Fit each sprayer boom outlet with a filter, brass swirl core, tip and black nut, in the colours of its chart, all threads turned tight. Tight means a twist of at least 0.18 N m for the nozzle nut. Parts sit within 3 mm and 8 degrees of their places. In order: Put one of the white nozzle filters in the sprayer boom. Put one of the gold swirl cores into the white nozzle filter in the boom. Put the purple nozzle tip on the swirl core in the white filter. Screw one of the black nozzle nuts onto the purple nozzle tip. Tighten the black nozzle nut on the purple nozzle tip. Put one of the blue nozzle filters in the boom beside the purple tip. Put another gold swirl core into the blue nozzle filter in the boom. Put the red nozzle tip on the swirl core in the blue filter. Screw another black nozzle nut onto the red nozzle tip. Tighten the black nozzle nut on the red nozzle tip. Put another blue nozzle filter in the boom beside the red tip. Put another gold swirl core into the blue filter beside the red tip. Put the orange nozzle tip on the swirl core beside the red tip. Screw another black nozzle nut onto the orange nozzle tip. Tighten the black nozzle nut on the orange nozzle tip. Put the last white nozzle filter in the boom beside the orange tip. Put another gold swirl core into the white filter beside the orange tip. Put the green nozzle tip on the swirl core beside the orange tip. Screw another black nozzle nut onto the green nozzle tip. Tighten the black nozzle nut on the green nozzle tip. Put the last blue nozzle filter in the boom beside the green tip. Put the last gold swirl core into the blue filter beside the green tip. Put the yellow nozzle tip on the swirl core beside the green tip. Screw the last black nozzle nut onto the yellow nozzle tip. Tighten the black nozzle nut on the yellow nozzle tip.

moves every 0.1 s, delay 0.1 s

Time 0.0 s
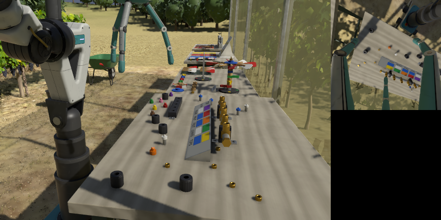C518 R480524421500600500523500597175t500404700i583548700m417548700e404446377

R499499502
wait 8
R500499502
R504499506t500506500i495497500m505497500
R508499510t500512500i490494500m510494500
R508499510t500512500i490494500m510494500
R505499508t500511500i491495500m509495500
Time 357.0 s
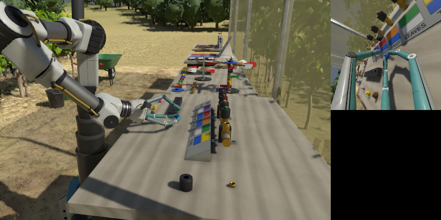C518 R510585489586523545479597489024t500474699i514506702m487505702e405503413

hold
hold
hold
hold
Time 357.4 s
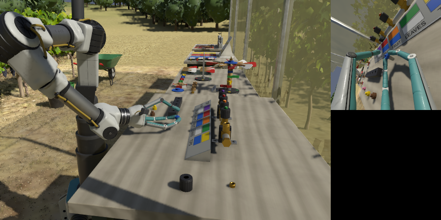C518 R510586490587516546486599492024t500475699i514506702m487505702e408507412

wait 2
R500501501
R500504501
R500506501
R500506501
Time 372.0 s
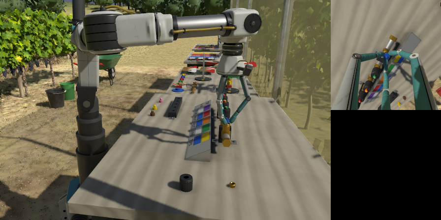C518 R549573444500600500402500519014t500488699i514507699m489507699e463504418

hold
hold
Ri493497498m507497498
R499499501500499500500t500502499i497499499m503499499
Rt500499500i501500500m499500500
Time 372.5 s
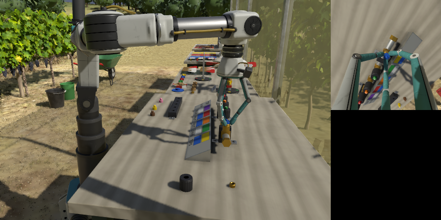C518 R549574444500600500402500519014t500488699i514508699m489507699e463504418

Ri501500500m499500500
Rt500498500i502501500m498501500
Rt500497500i502501500m498501500
R498499500t500494500i504503500m496502500
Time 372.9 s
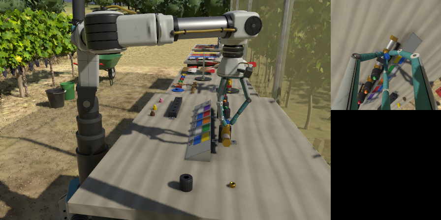C518 R549574444500600500402500518018t500487699i515508699m487508699e463504418

Rt500493500i504503500m495503500
Ri502502500
hold
R499493501i498499500
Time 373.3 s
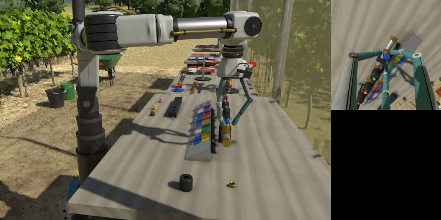C518 R549574443500600500402500518030t500479699i520511699m482511699e463504418

R499485501499501500500
R499476498499503500500m501500500
R497470493499506500500
R495476480500509500500i500500501
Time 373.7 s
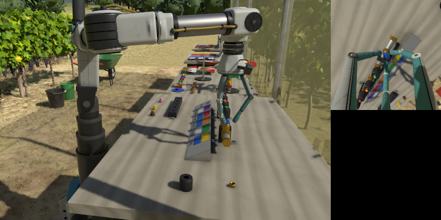C518 R549572443500600500402500519029t500479699i518511699m481511699e463503418

R493492464500511500500
R491508451500513500500
R491519445500514500500
R490524443500514500500
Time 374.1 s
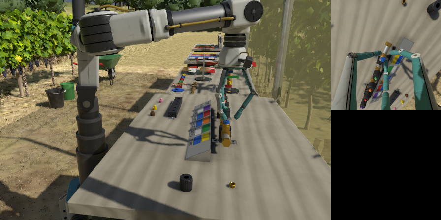C518 R548566434500600500405500530029t500479699i518511700m482511699e460505417

R490526443499514500500
R490526443499514500500
R490526443499514500500
R490527444499513500500
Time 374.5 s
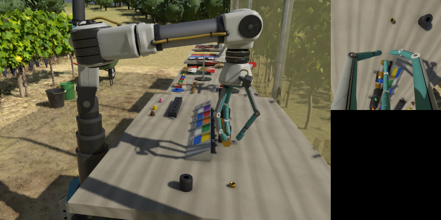C518 R545574417500600500410500543029t500479699i518511700m482511699e456511415

R490527445499513500500
R491525451499514500500
R492521460499514499500
R494514472499512499500
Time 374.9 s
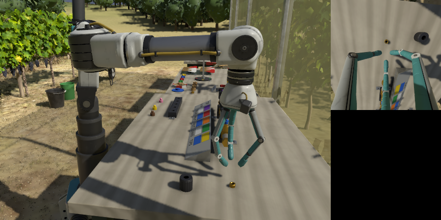C518 R542584396499600501419499558029t500479699i518511700m482511699e454514414

R495507485
hold
hold
hold
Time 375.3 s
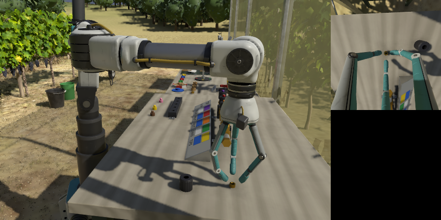C518 R542588389500600500425500566029t500479699i518511700m482511699e454514415

hold
R498509502t500502501i497498500m501499501
R497518502t500504501m503498501
R497518502t500500501i498499499m501499500
Rt500505498i493496497m507495497
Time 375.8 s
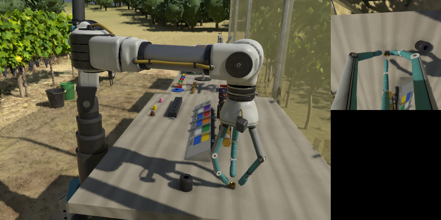C518 R542591389500600500425500566025t500481700i516509700m483510700e454514415

Rt500501500i499500500m501499500
Rt500502500i501500501
hold
Rt500499500
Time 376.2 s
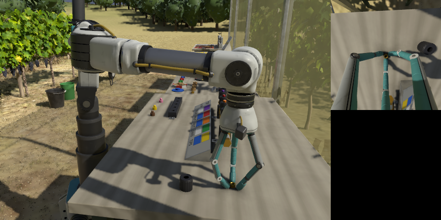C518 R541594389500600500425500567019t500484699i514508699m487508699e455514415

Rt500505500i496498500m504498500
R497499502500499500500
hold
Rt500505500i496498500m504498500
R497499501500499500500t500503499i496498499m504498499
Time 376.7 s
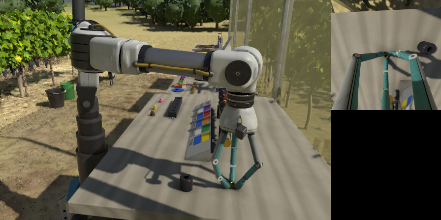C518 R541594389500600500425500566013t500488700i511507699m489506699e454514415

Rt500507497i491495496m509495496
Rt500510496i486492494m514492494
Rt500510496
R497497502t500508497i488493495m513493495
